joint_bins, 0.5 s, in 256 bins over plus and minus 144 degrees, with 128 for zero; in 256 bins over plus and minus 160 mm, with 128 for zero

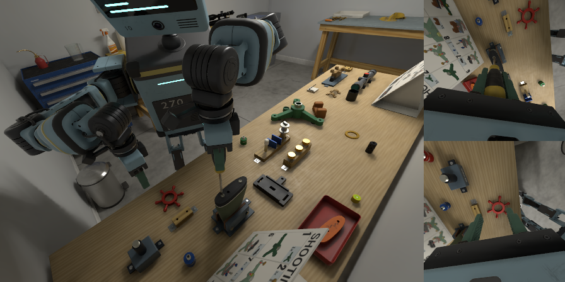R joints 108 42 -75 109 92 -103 132, 457 -189 181, 0 0 -100, -90 -43 0, 52. L joints 140 3 -110 54 -56 92 128, 574 31 300, 0 -1 -100, -99 15 0, 29. Torso joints 451. Base. Camera 874 -31 619, -75 13 -65, 25 96 -9

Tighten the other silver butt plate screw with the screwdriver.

128 128 128 128 128 128 128 121 128 128 128 128 128 129 128 1 128 128 128 128
